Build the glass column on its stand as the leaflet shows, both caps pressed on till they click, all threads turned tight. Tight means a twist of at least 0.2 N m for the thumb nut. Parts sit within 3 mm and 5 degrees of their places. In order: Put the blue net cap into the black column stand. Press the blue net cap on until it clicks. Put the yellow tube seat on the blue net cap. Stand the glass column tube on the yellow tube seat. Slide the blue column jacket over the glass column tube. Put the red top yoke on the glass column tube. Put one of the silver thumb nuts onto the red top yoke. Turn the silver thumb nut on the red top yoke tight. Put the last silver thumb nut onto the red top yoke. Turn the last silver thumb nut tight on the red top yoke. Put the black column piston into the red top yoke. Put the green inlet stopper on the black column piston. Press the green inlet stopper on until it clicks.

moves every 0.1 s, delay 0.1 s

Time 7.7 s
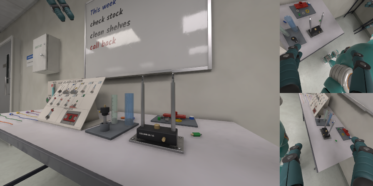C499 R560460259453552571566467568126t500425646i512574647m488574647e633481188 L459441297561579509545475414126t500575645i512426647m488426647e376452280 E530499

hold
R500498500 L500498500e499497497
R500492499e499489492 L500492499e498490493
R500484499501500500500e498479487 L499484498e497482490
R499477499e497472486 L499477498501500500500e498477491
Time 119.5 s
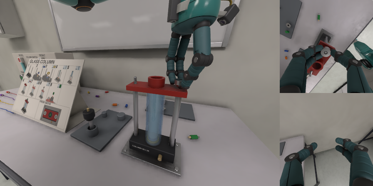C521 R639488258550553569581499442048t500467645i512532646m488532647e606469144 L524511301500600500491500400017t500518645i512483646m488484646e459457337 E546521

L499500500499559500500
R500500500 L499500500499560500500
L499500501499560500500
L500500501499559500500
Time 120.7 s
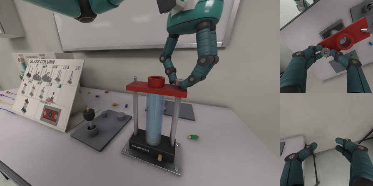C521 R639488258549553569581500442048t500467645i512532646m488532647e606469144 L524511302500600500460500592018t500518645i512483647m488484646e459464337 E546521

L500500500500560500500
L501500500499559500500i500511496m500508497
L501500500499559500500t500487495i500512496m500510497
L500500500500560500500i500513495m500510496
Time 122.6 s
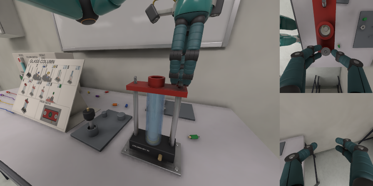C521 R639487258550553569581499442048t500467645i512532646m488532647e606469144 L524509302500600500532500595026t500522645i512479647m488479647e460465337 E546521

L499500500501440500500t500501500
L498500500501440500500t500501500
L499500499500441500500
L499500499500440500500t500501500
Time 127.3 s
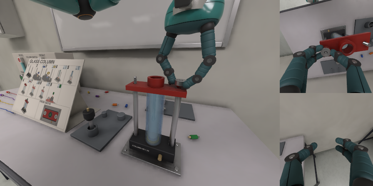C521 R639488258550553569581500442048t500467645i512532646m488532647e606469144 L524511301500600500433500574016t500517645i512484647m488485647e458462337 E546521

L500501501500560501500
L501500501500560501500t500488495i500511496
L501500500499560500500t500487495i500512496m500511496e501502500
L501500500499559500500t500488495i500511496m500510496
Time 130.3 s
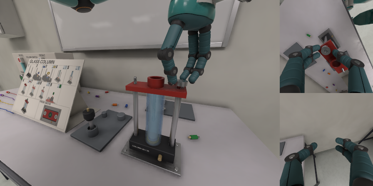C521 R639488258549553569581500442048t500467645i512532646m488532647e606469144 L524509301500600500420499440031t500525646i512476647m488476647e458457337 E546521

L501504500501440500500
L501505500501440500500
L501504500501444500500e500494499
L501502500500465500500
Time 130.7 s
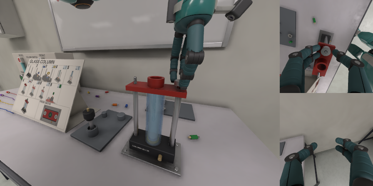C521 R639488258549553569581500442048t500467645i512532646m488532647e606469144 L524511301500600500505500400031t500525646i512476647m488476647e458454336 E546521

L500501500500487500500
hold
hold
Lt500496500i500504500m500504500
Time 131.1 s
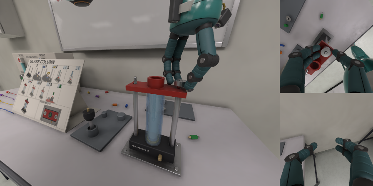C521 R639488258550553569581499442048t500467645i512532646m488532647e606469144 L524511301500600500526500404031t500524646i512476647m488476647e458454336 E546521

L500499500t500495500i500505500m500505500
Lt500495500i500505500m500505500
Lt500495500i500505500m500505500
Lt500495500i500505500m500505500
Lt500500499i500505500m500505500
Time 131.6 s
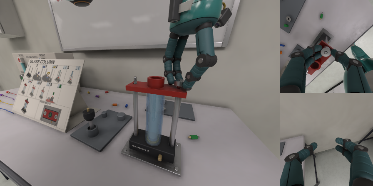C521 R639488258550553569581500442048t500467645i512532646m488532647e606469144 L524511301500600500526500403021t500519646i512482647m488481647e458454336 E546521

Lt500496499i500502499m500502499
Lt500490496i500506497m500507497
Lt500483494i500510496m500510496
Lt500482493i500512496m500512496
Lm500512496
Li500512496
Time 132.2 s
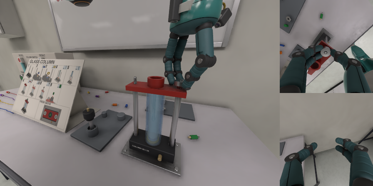C521 R639488258549553569581500442048t500467645i512532646m488532647e606469144 L524511301500600500526500403017t500518645i512483646m488483646e458454336 E546521

L500500500500504500500
L500500500500524500500
L499500500500546500500
L499500500499557500500
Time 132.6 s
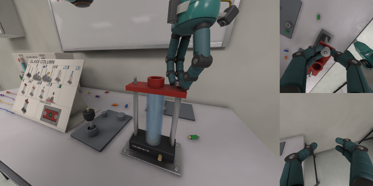C521 R639488258550553569581500442048t500467645i512532646m488532647e606469144 L524511301500600500492500400017t500518645i512484646m488483646e458455336 E546521

L499500501499560500500
L499500501499560500500e499504501
L499500501499560500500
L500500501499560500500
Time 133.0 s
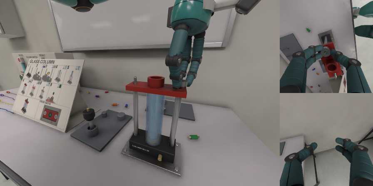C521 R639488258549553569581500442048t500467645i512532646m488532647e606469144 L524511301500600500425500434017t500517645i512483646m488483646e458457337 E546521

L500500501500560500500
L500500501500560500500e501502500
L500500501499560500500
L500500501499559500500
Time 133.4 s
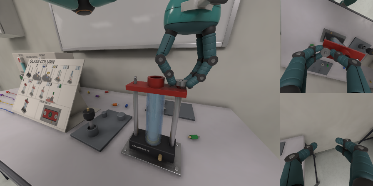C521 R639487258550553569581500442048t500467645i512532646m488532647e606469144 L524511301500600500401500517017t500517645i512484646m488483646e458459337 E546521

L500500500500560500500
L501500500500560500500
L501500500499560500500
L501500500499560500500e501503500
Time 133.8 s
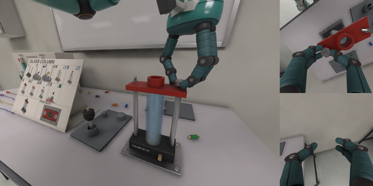C521 R639487258550553569581500442048t500467645i512532646m488532647e606469144 L524511302500600499460501592017t500517645i512484646m488483647e458462337 E546521

L501500500500560500500
L501500500500560500500
L500500500500560500500
L500500500500560500500
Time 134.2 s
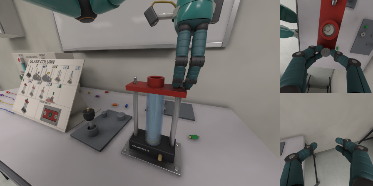C521 R639488258550553569581500442048t500467645i512532646m488532647e606469144 L524511302500600499546501589017t500517645i512484646m488483647e459464337 E546521

L500500500500555500500e502502500
L500500500500535500500
L500500500500513500500
hold
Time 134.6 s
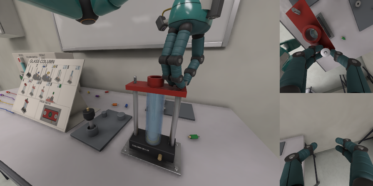C521 R639487258549553569581500442048t500467645i512532646m488532647e606469144 L524511301500600500584500554017t500517645i512484646m488483647e460465337 E546521

L500500500500500500500
Lt500488496i500509497m500510497
L500499500t500496499i500503499m500503499
L500497500500496500500t500501500i500499500m500499500
L499496501500476500500t500502500i500498500m500498500
L499496501500454500500t500503500i500497500m500497500
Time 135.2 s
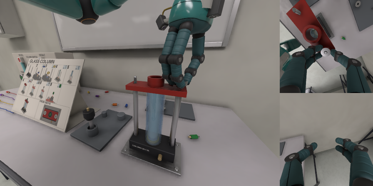C521 R639487258549553569581500442048t500467645i512532646m488532647e606469144 L524510301500600499576501565021t500519646i512482647m488481647e460464337 E546521

L499497500501443500500t500504500i500496500m500496500
L499498500501440500500t500505500i500495500m500496500
L499498500500440500500e498491499
L499499500500440500500
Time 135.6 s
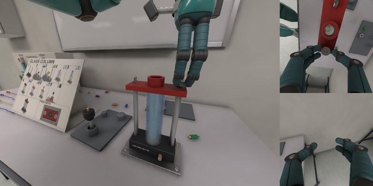C521 R639487258550553569581500442048t500467645i512532646m488532647e606469144 L524509302500600500511500599028t500523646i512478647m488477647e459463337 E546521

L499500500500440500500
L499501500500440500500
L500500500501441500500
L500500499501441500500e500492499
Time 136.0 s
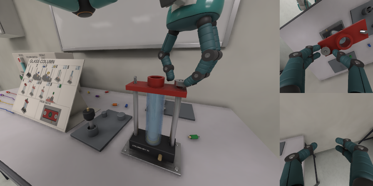C521 R639488258549553569581500442048t500467645i512532646m488532647e606469144 L524509302500600500423500563031t500525646i512477647m488477647e458460337 E546521

L500500499500440500500
L499499499500440500500
L499500499500440500500
L500500499500440500500
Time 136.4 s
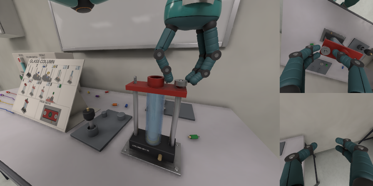C521 R639487258549553569581500442048t500467645i512532646m488532647e606469144 L523509301500600500400500491031t500525646i512477647m488477647e458457337 E546521

L501500499500440500500e500492499
L501500499501440500500
L501502500501441500500
L501504500500441500500
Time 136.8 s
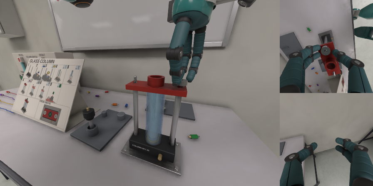C521 R639487258550553569581500442048t500467645i512532646m488532647e606469144 L524509301500600500452500412031t500525646i512477647m488477647e458454337 E546521

L501505500500440500500
L500504500501444500500e499495499
L500502500501464500500e499495499
hold
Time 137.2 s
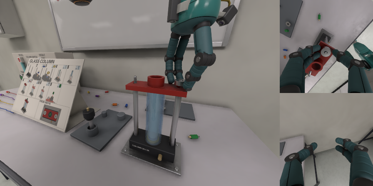C521 R639487258550553569581499442048t500467645i512532646m488532647e606469144 L524511301500600500525500403031t500525646i512477647m488477647e458453336 E546521

hold
hold
L500500500500500500500t500495500i500504500m500505500
Lt500494500i500505500m500506500
L500499500i500505500m500506500
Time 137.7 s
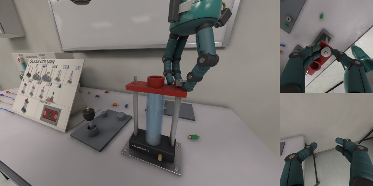C521 R639487258549553569581500442048t500467645i512532646m488532647e606469144 L524511301500600500526500404030t500524646i512477647m488477647e458453336 E546521

Lt500494500i500505500m500506500
Lt500499500i500505500m500506500
Li500501500m500506500
Lt500494498i500504499m500504499
Lt500487495i500508497m500507496
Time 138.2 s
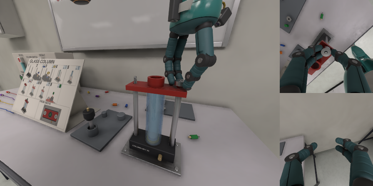C521 R639487258550553569581499442048t500467645i512532646m488532647e606469144 L524511301500600500526500404018t500519646i512482647m488484647e458453336 E546521

Lt500482492i500512495m500511494
Lt500482492i500513495m500512494
hold
L500500500t500483493
L500500500500504500500
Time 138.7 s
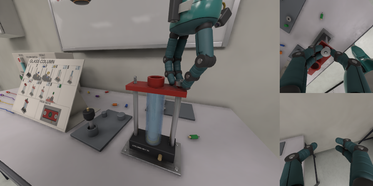C521 R639487258550553569581500442048t500467645i512532646m488532647e606469144 L524511301500600500526500404016t500517645i512483647m488485646e458453336 E546521

L500500500499524500500m500512496
L500500500499546500500
L499500500499558500500
L499500500500560500500e500503501
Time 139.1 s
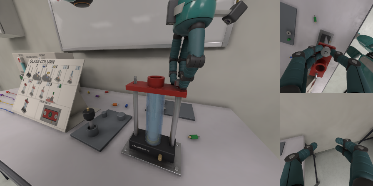C521 R639487258550553569581499442048t500467645i512532646m488532647e606469144 L524511301500600499471499404016t500517645i512483647m488485646e458455337 E546521

L499500500500560500500
L500500500499560500500
L500500500499560500500
L500500501499560500500
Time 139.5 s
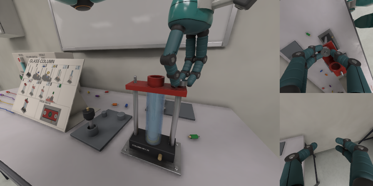C521 R639487258550553569581499442048t500467645i512532646m488532647e606469144 L524511301500600500407500462016t500517645i512483647m488485646e458457337 E546521

L500500500500560500500e500503500
L500500500500559500500
L500500500500560500500
L500500500499560501500
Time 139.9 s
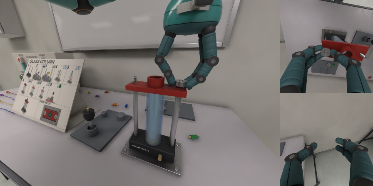C521 R639487258550553569581499442048t500467645i512532646m488532647e606469144 L524511301500600500407500537016t500517645i512483647m488485647e458458337 E546521

L500500500499560501500
L500500500500560500500e501503500
L500500500500560500500
L500500500500560500500
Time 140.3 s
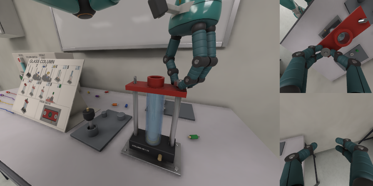C521 R639487258550553569581500442048t500467645i512532646m488532647e606469144 L524511302500600500481500598016t500517645i512483647m488485647e458461337 E546521

L500500500499560500500
L500500500500560500500e502503500
L500500500500560500500
L500500500500556500500
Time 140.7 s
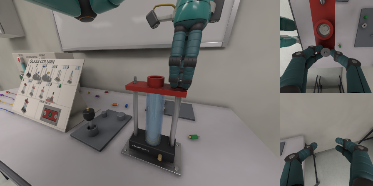C521 R639488258549553569581500442048t500467645i512532646m488532647e606469144 L524511301500600499564500577016t500517645i512483647m488485647e459463337 E546521

L500500500500535500500
L500500501500513500500
hold
hold
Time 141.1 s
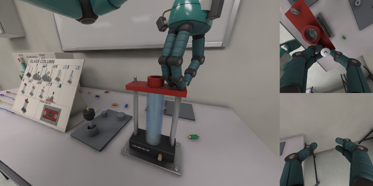C521 R639487258550553569581500442048t500467645i512532646m488532647e606469144 L524511301500600499585501553016t500517645i512483647m488485647e460464338 E546521

L500498501t500488496i500510497m500509497
L500497501501496500500t500496499i500504499m500503499
L499496501501476500500t500501500i500499500m500499500
L499495501501453500500t500502500i500498500m500498500
L499495501500442500500t500503499i500497499m500497499e497490499
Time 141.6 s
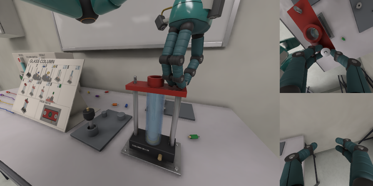C521 R639487258549553569581500442048t500467645i512532646m488532647e606469144 L524510301500600500570500572020t500519646i512482647m488483647e459463337 E546521

L499497501500440500500t500503499i500496499m500497499e497490499
L499498500500440500500t500504500i500496500m500495499
L500500499500440500500
L500500500501440500500t500502500m500497500
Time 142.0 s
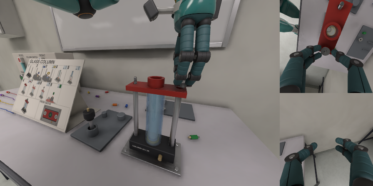C521 R639488258550553569581499442048t500467645i512532646m488532647e606469144 L524510302500600499500501600026t500522645i512478646m488479646e458461337 E546521

L499500500501440500500
L499500499500441500500t500501500e498492499
L499500499500441500500
L500500499501440500500
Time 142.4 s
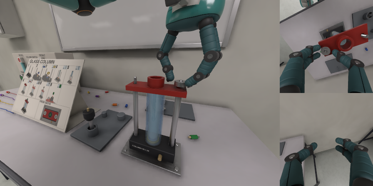C521 R639488258550553569581500442048t500467645i512532646m488532647e606469144 L524510301500600500423500563030t500524645i512477647m488476646e458459337 E546521

L500501499500440500500
L500500499500440500500
L499499499500440500500e499491499
L500500499501440500500
